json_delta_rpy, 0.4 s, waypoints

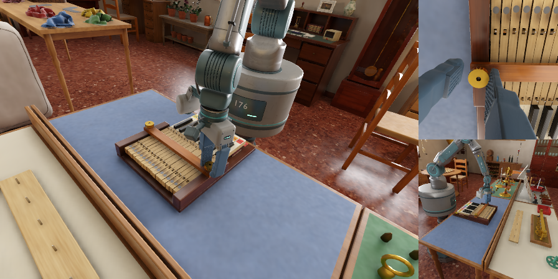R 523 -13 802, 0 0 -100, -56 -83 0, 36. Base. Camera 920 119 1196, -76 -25 -60, -39 92 10

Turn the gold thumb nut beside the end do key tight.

{"arm": {"position": {"x": 0.0, "y": 0.3, "z": -0.1}, "rotation": {"roll": 0.0, "pitch": 0.1, "yaw": -0.9}, "grip": 0.00}, "base": {"forward": 0.1, "left": 0.0, "turn_left": 0.0}}
